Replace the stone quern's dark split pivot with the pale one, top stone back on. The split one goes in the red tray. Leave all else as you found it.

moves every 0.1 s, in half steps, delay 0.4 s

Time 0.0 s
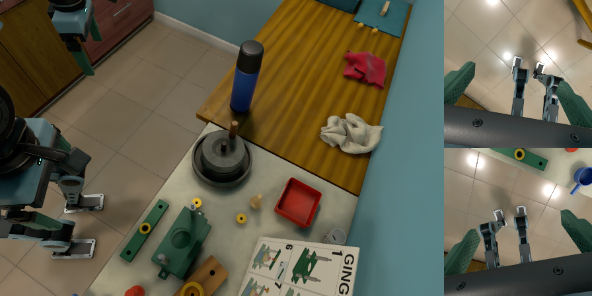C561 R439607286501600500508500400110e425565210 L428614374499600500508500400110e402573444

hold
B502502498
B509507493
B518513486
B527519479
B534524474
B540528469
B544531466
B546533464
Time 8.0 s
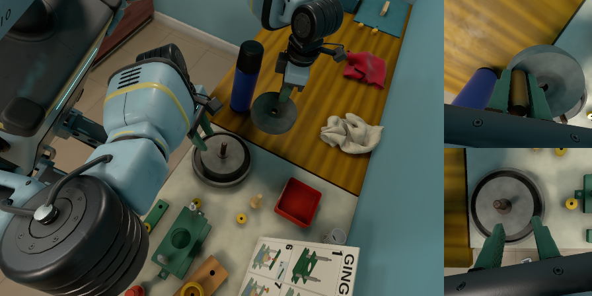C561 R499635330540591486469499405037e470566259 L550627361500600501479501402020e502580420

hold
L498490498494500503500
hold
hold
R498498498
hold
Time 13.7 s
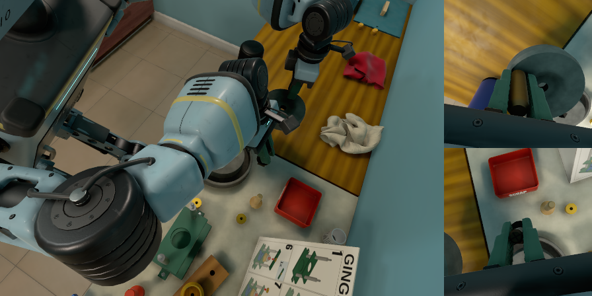C561 R538630315540588476448500415014e473571264 L555628364500600500479500402020e502581419

R548546473500514498500
R529536483500510498500
R513524493
R504512498500502498500
hold
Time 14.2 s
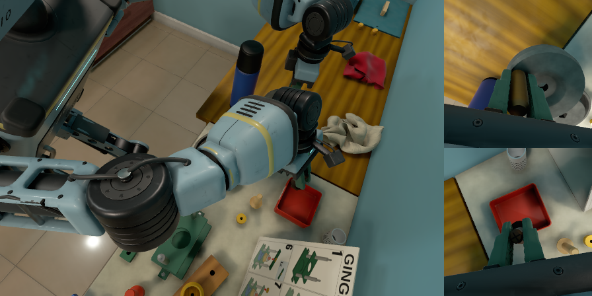C561 R560640303535588468433500426014e478583275 L555628364500600500479500402020e503581419

hold
hold
R498508500
R498522500
R498540500
R500550502
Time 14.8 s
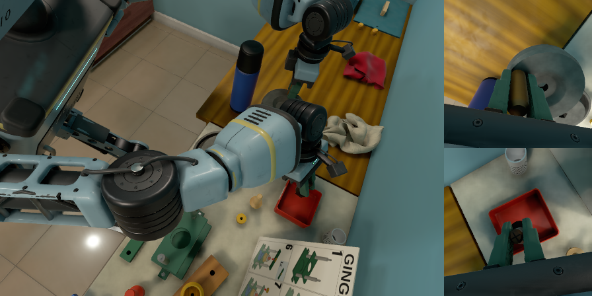C561 R562644302535588467431501428014e478586277 L555628364500600500479500402020e502581419

R500546502
R498532500
R498520500
R498512500
hold
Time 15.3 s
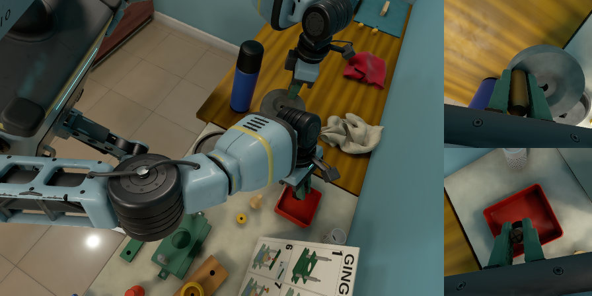C561 R562652302535588468431500428014e479590278 L555628364500600500479500402020e502581419

R500506498500500500516
hold
hold
R498498502
hold
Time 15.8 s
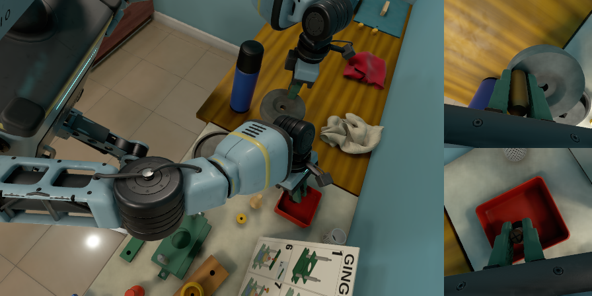C561 R562657303535588468431501428014e479593278 L555628364500600500479500402020e502581419

R498498500
hold
hold
R498486500
R498470500
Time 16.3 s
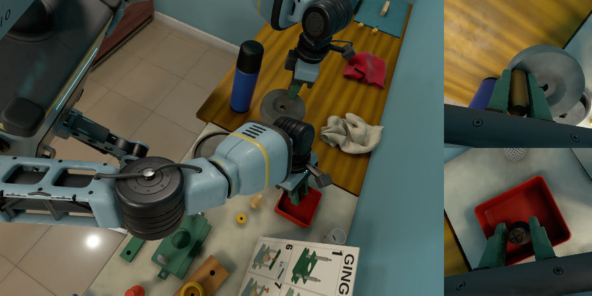C561 R562658302535588468431501428030e479594278 L555628364500600500479500402020e502581419

R498452500500498502500
R494444501500494502503
R476442498502486504500
R453446496505476508505e481444429
R433454496507468509500
R417464498507466511500
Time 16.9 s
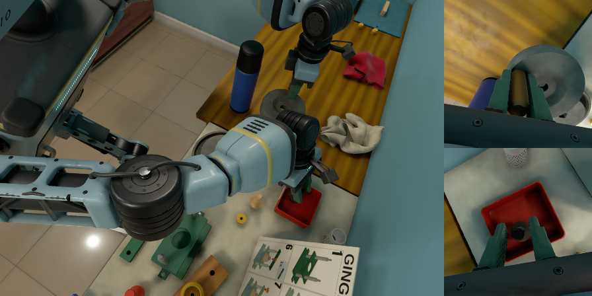C561 R562651303534588468432500427030e479591278 L555628364500600500479500402020e502581419

R409484495505466512500
R407504495505466512500
R417520494505468512500
R433528496505474510500
R456528498505482508500
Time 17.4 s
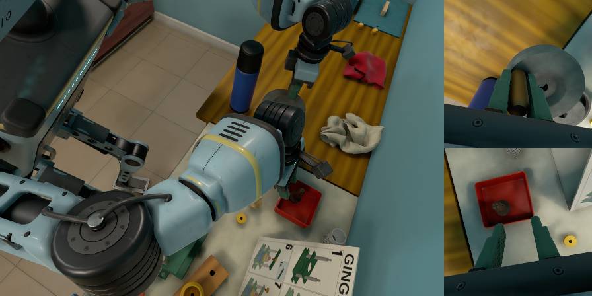C561 R546639302535592481453499412035e473578259 L555628364500600500479500402020e503582419

R476518498502488504500
R488510501
hold
hold
hold
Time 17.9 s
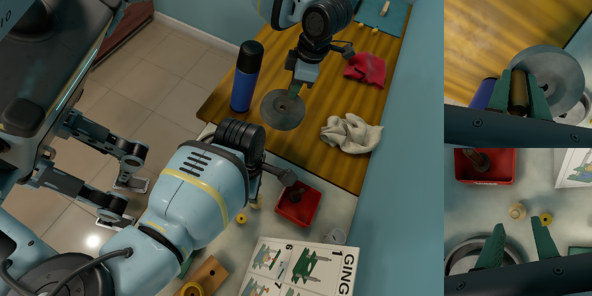C561 R529644300531595492475500403035e466578243 L555628364500600500479500402020e503582419

R504506500
R512516499
R520530498
R524540496
R522544496500500500500
R514540497
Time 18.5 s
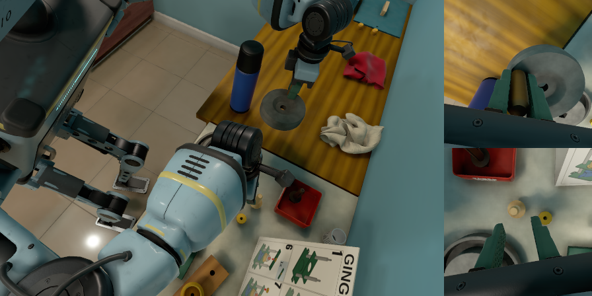C561 R529646300531595493477500403035e466579242 L555628364500600500479500402020e503582419

R508528497
R504516498
hold
R500502500
R500498500500500500465
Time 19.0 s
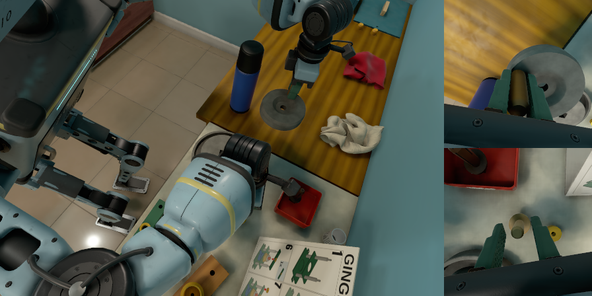C561 R534656300530595493477500403035e468586245 L555628364500600500479500402020e503582419

hold
R498498500
hold
hold
hold
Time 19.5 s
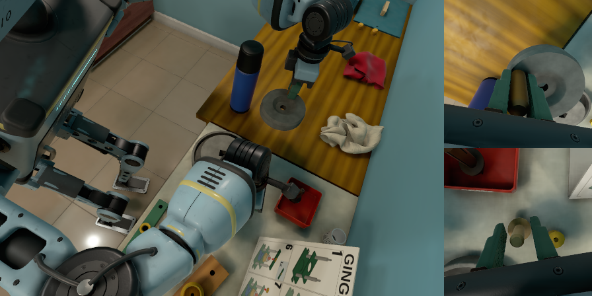C561 R535659299530595493477500403026e469587245 L555628364500600500479500402020e503582419

R498486500
R498472502
R493460509500504500500
R484452520500506500500e499466506
R471438537500510500500
R459430552500514500500
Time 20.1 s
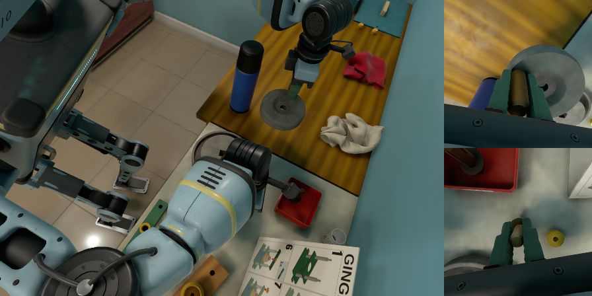C561 R535658299530595493477500403014e469587245 L555628364500600500479500402020e503582419

R450432563500514500500
R447440571500514500500
R443464580500516500500
R443490582500516500500
R452518571500514500500
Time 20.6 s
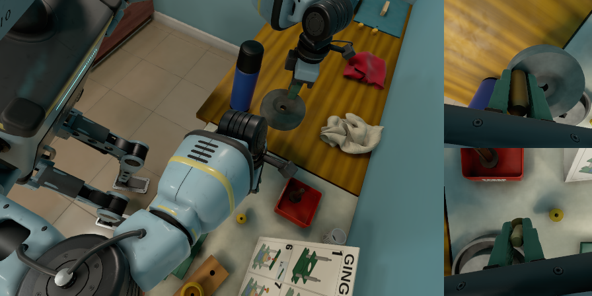C561 R529643307530595491469500405014e469578248 L555628364500600500479500402020e502581419

R465534554500510500500
R479536532500506500500
R489526515500504500500e505506514
hold
R498502500
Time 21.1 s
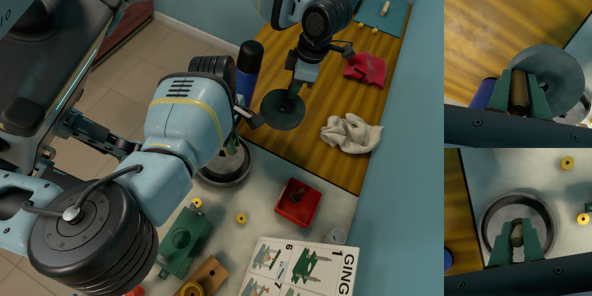C561 R514637327528595486456500410014e472572262 L555628364500600500479500402020e503581419

hold
hold
R498502500
R500506500
R500508500
R500510500
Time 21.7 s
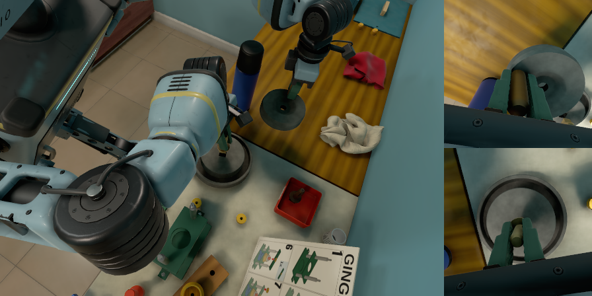C561 R512643331527595485453500412014e474574266 L555628364500600500479500402020e502581419

R500510500
R498510500
R498510500
R498512500
R500510500
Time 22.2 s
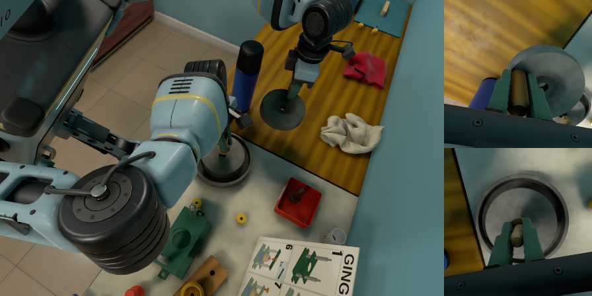C561 R512645331527595485453500412014e475575266 L555628364500600500479500402020e502581419

R498510500
R498510500
R498514500
R498516498
R498516498
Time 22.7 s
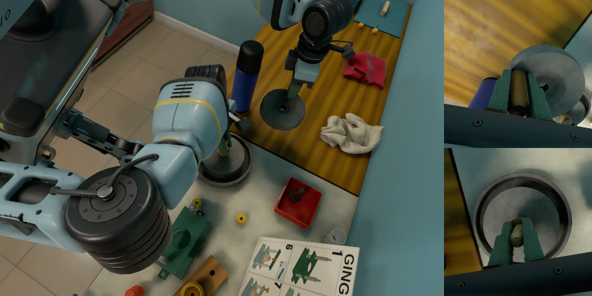C561 R512648331527595485453500412014e475577266 L555628364500600500479500402020e502581419

R500518500
R500520500
R498520500
R498518498
R498518498
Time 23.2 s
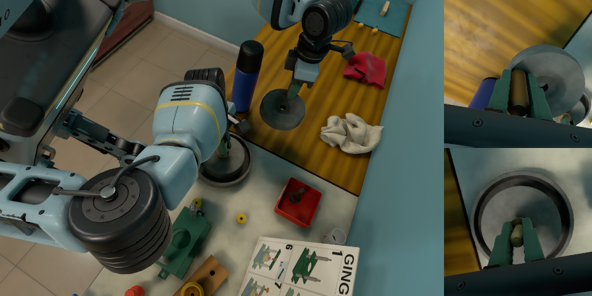C561 R512650331528595485453500412014e475578267 L555628364500600500479500402020e502581419

R498522500
R500528500
R498532500
R498534500
R498534500
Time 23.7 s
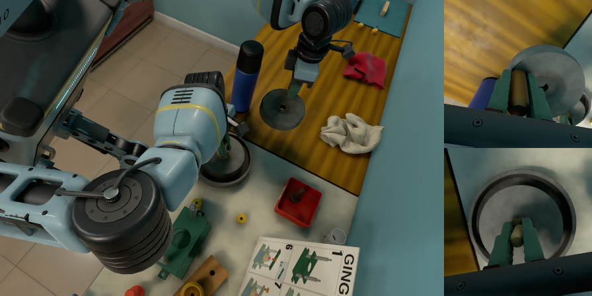C561 R512652331528595486453500412014e476579267 L555627364500600500479500402020e502581419

R498532500
hold
R500500500500500502500 L502492500
hold
hold
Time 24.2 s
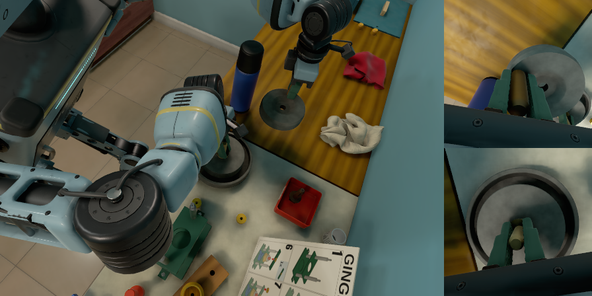C561 R512654331529595486453501412014e476580267 L555627364500600500479501402020e503581419

hold
hold
L498492500
R498500500500500500523
hold
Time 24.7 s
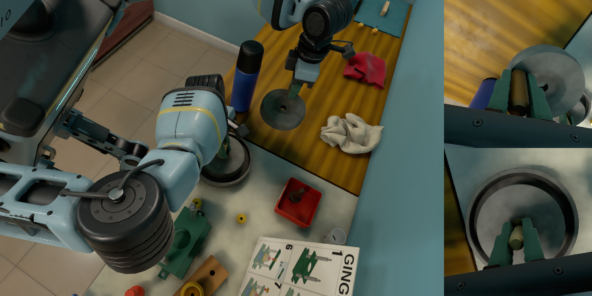C561 R512654331528595486453500412014e476581267 L555628364500600500479500402020e503581419

hold
hold
hold
hold
R498488500
R498474500
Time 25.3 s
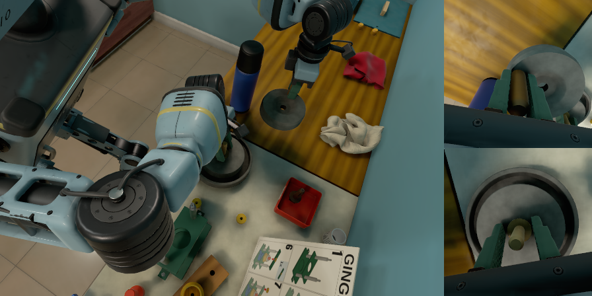C561 R512654331528595486453500412037e476581267 L555628364500600500479500402020e502581419

R498456500
R498444500 L496490496
R492446503 L487488491
R483456510 L476486482
R464458520 L455480468
R443456532 L436476456
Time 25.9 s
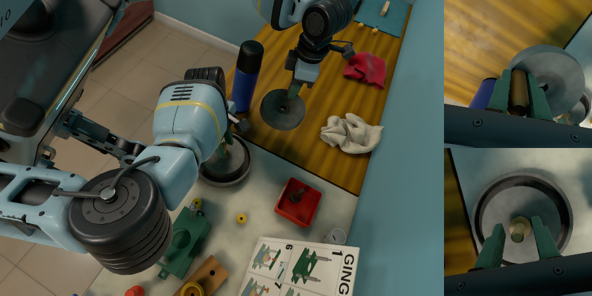C561 R512647331528595486453500412037e475578266 L555628364500600500479500402020e502581419

R426462541 L419476449
R416470546 L409480448e498482498
R412486549 L407492449494500503500
R414498546e501484548 L411500450
R422502544e499484550 L417510456
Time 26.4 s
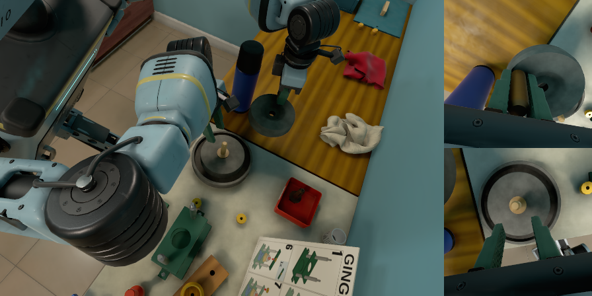C561 R500634338528595486453500412037e473569269 L542625355500600501479501402020e502580420

R437500536 L432510462
R456498526 L456508476
R473498517 L475504486
R487500507 L487498495
hold
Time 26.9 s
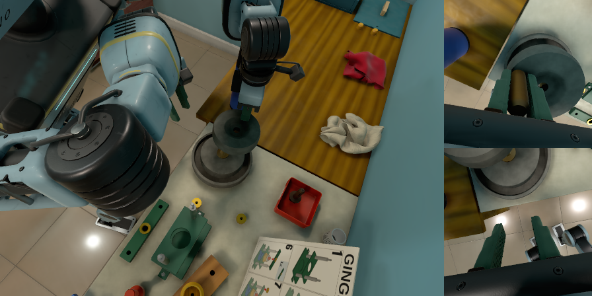C561 R480633348528595485453500412037e473565279 L521628343500600500479500402020e502579418

hold
hold
hold
hold
R500500502 L498490498
hold
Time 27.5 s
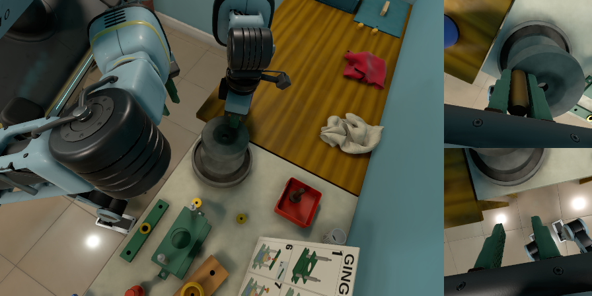C561 R475633351527595485453500412037e473564284 L516630341500600500479500402020e503580416

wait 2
L500500498
L500510496
L498516498
L498518498
L498520498
L498522498
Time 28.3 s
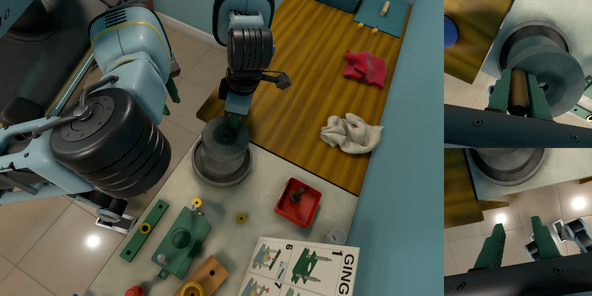C561 R475633352527595486453500412037e473564284 L516631341500600500479500402020e503581416

R500498500 L498522498
L498520500e502510498
L498518500e502508498
L498516498e502510498
L498512500e502510498
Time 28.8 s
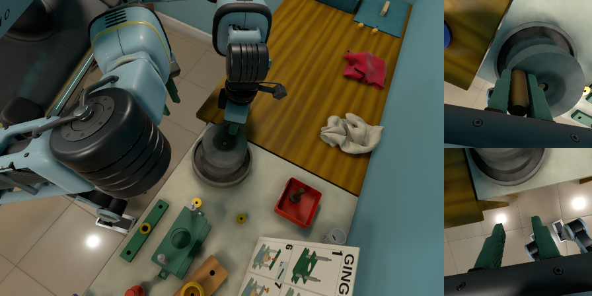C561 R475633352527595486453500412037e473564284 L516638340500600500479500402020e503585416

L498504500e500508504
L498502500e500508504
L498500498e500504502
L498502498
hold
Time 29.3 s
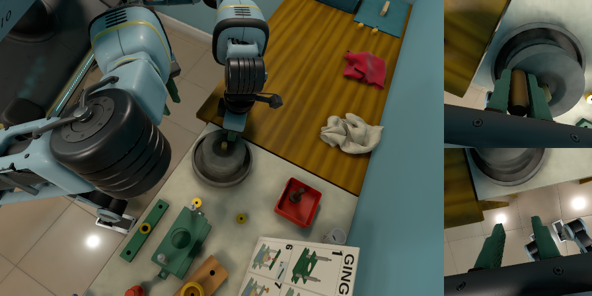C561 R475632352527595486453500412037e473564284 L516646340500600500479500402020e504588416

hold
L500492500496500502500
hold
hold
hold
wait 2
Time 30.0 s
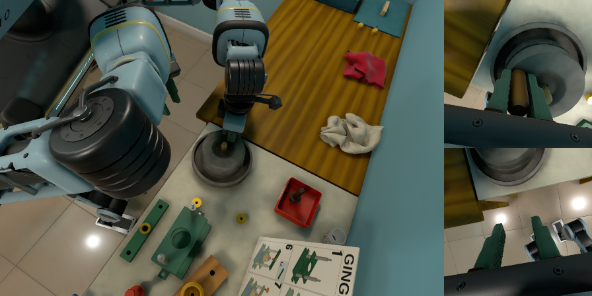C561 R475633352527595486453500412037e473564284 L516646340500600500479500402020e504588416

hold
hold
hold
L498500500500500500512
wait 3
L500498500
L500490500
L500466500
L500436500
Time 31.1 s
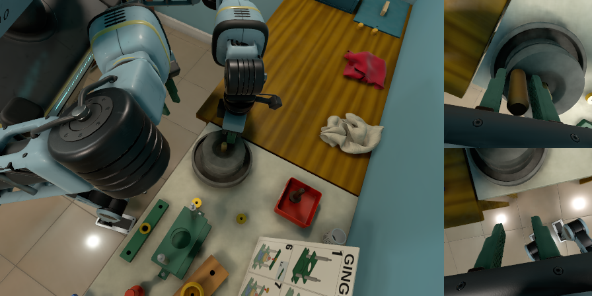C561 R475632352527595486453500412037e473564284 L516646340500600500479500402032e504588416

L495420507
L486422521e490456523
L476434538
L469454553500500500500
L471470551
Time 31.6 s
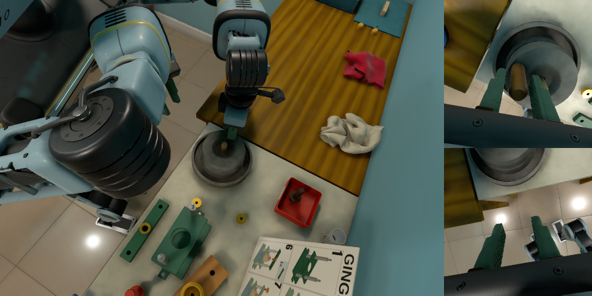C561 R475632352527595485453500412037e473564284 L516638340500600500479500402032e503585416

L480484538
L490492519
L497496506
hold
hold
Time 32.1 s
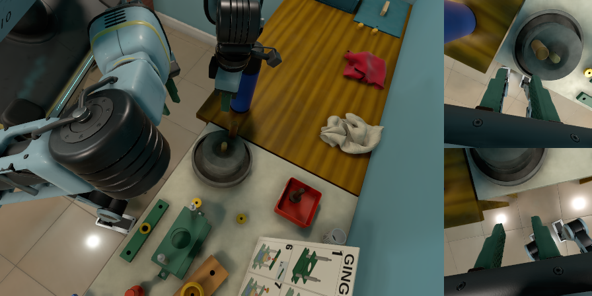C561 R475632352527595486453500412037e473564284 L509622352500600500479500402032e500577428

hold
hold
hold
hold
hold
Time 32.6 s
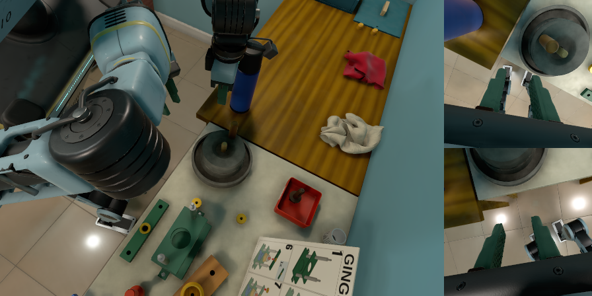C561 R475632352527595486453500412037e473564284 L508622353500600500479500402032e500577429

hold
hold
hold
hold
hold
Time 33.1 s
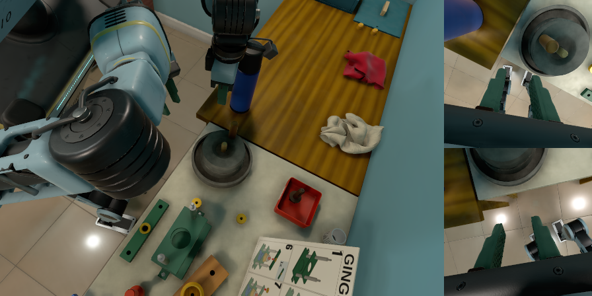C561 R475632352527595485453500412037e473564284 L508622353500600500479500402032e500577429

done
